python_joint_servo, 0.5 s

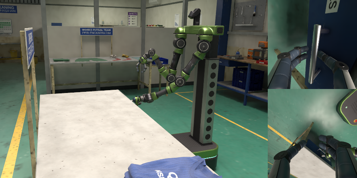R joints 15 6 142 -13 -98 -159, 470 -340 987, 25 0 -97, -74 64 -19, 34, tips 0 -26 146, 12 26 146, -12 25 147. L joints -31 24 39 -127 -40 -45, 704 -21 680, 77 0 -64, 64 0 77, 23, tips 0 20 145, 12 -19 146, -12 -20 147. Torso joints 546. Base. Camera 1407 2205 1441, -31 -92 -23, -95 32 1
right.servo_j([0.256, 0.110, 2.481, -0.235, -1.708, -2.779])
right.gripper.move(0.034)
right.move_thumb(0.000, -0.026, 0.146)
right.move_index(0.012, 0.026, 0.146)
right.move_middle(-0.012, 0.025, 0.147)
left.servo_j([-0.536, 0.413, 0.685, -2.225, -0.705, -0.781])
left.gripper.move(0.023)
left.move_thumb(0.000, 0.020, 0.145)
left.move_index(0.012, -0.019, 0.146)
left.move_middle(-0.012, -0.020, 0.147)
torso.move(0.546)
base.move(0.000, 0.000, 0.000)

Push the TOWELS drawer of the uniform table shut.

right.servo_j([0.256, 0.111, 2.480, -0.235, -1.707, -2.779])
right.move_middle(-0.012, 0.026, 0.147)
left.servo_j([-0.530, 0.438, 0.642, -2.245, -0.711, -0.756])
left.gripper.move(0.026)
left.move_thumb(0.000, 0.024, 0.146)
left.move_index(0.012, -0.019, 0.147)
